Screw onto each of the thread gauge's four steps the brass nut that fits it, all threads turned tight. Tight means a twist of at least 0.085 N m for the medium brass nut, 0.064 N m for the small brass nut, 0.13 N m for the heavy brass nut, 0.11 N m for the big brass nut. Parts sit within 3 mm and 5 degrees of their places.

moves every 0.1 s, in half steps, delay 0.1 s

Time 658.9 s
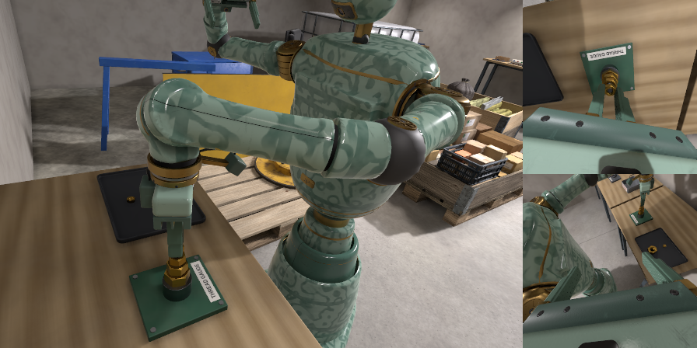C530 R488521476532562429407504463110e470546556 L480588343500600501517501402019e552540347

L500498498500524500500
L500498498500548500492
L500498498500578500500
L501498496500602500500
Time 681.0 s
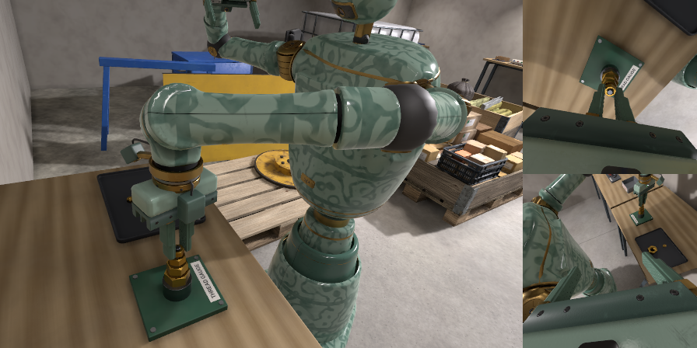C530 R488521476532562428407504462110e469546556 L480590343500600500581500559018e552528349

L497498495500604500500
L497498495498588500500
L499498496498572500500
L499498496500556500500
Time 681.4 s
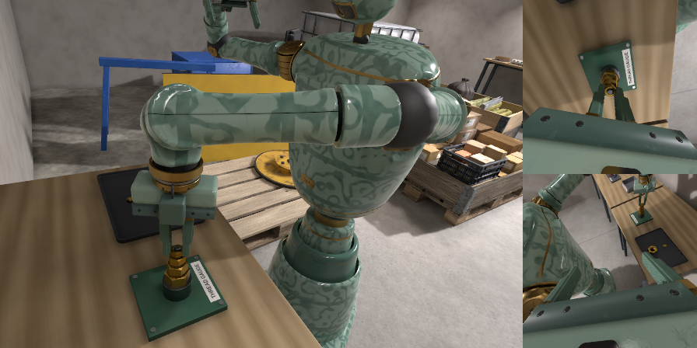C530 R488521476532562428407504463110e469546556 L480590343500600500600500495018e552527349

L499496496500542500500
L499496496498528500500
L499496496498520500500
L499496496498514502500
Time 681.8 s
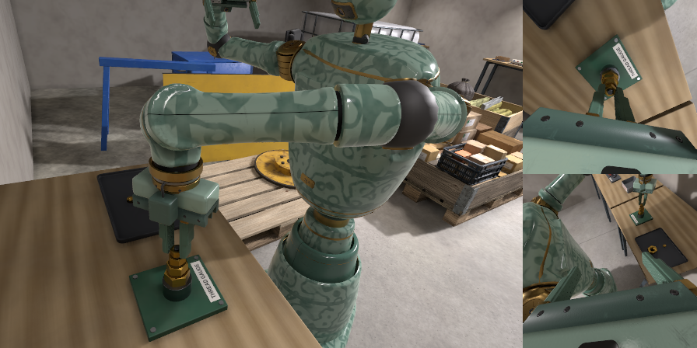C530 R488521476532562428407504463110e469546556 L480590343500600500595500469018e552527349

L499496496498508502500
L499496496498506500500
hold
L500500500500498500500
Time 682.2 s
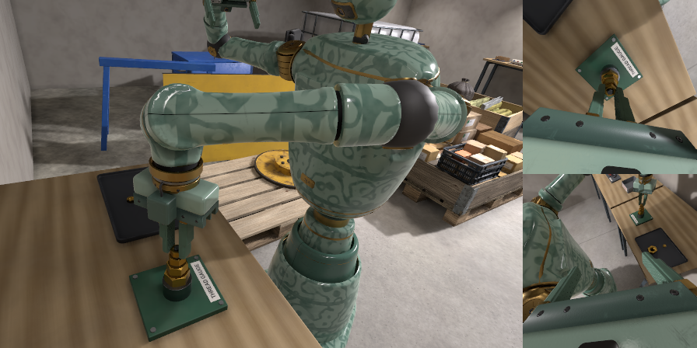C530 R488521476532562428407504463110e469546556 L480590343500600500594500465018e552527349

hold
hold
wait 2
L500500500500502502512
hold
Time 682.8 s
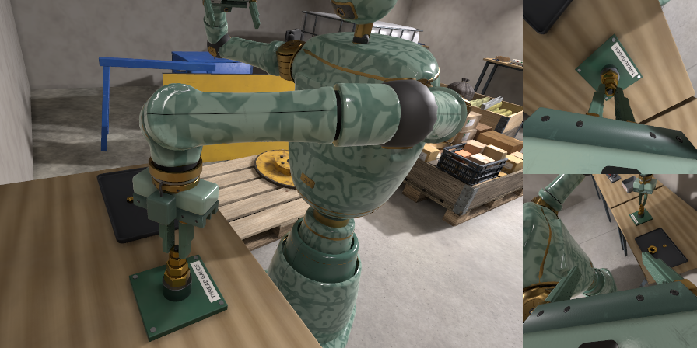C530 R488521476532562429407504462110e469546556 L480590343500600500594500466018e552527349

L502500500500500500500
L502498500
L502490500500490500504
L500478500500476500500
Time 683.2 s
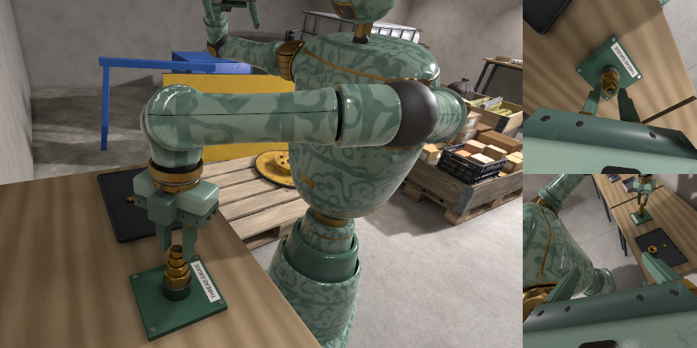C530 R488521476532562429407504463110e469546556 L480590343500600500594500467034e552527349

L501466504499458504507
L500456510496440507500
L500458520495432515503
L498470536493432523500
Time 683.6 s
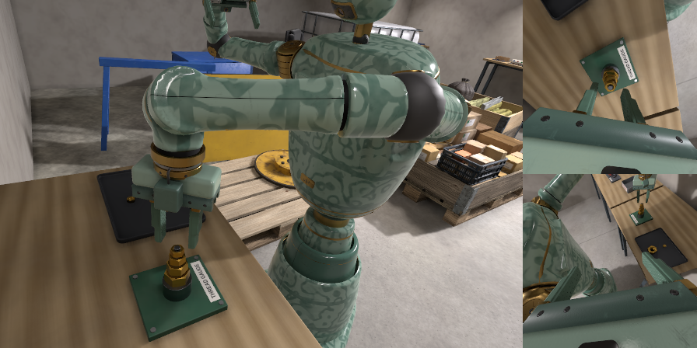C530 R488521476532562429407504462110e469546556 L480583344497600498600503501044e555522348

L498480549493434531504
L497482551495436534500
L497482551498436536503
L497484551500436539500
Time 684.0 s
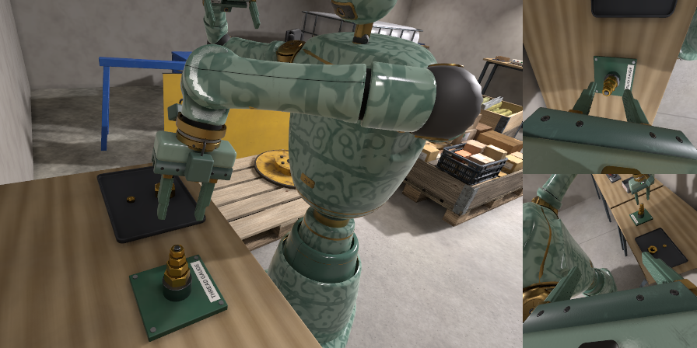C530 R488521476532562429407504462110e469546556 L480579352481598489589522540048e562521345

L497484551504438540504
L497482553507438542500
L499484551511440543505
L499484551515444546500
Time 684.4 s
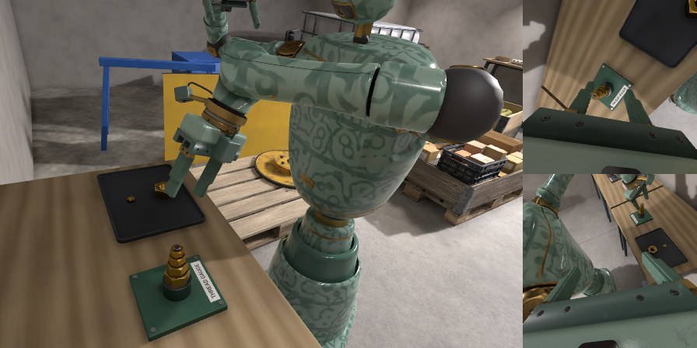C530 R488521476532562429407504462110e469546556 L479575364459588476546543578060e566521342

L499486545515452542500
L499488535513462534500
L499492522510476521500
L499496512504490509500
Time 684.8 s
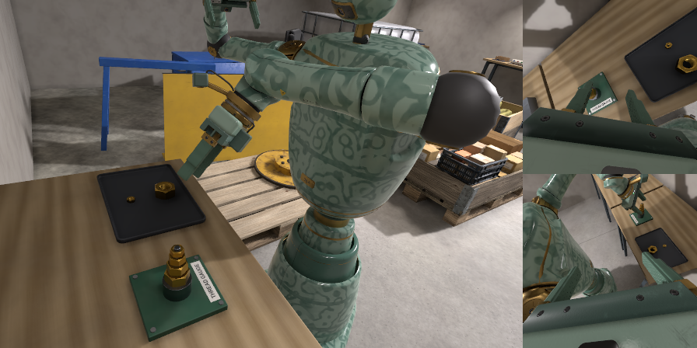C530 R488521476532562429407504462110e469546556 L479572373445577469507542591060e564522343

hold
hold
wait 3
L500500498
hold
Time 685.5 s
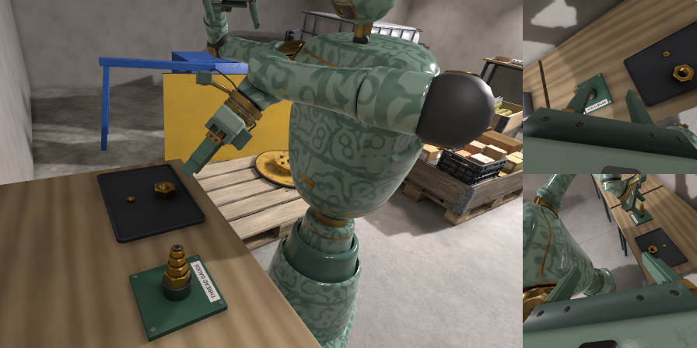C530 R488521476532562429407504463110e469546556 L479572373444577469504541591060e564522343

hold
hold
hold
hold
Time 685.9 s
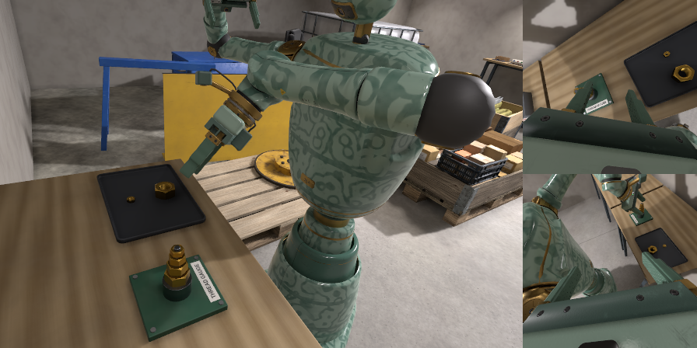C530 R488521476532562429407504463110e469546556 L479572373444577469504541591060e564522343

hold
hold
hold
hold
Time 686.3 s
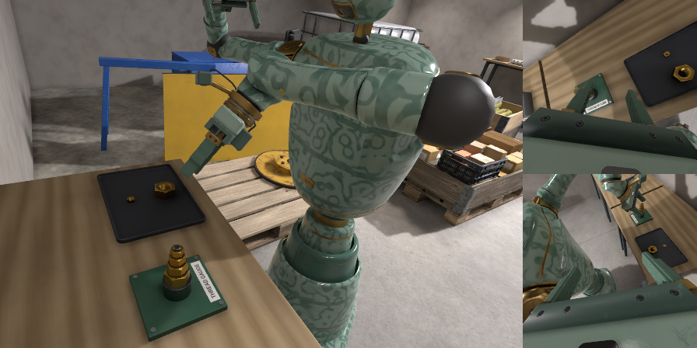C530 R488521476532562429407504463110e469546556 L479572373444577469504541591060e564522343

done
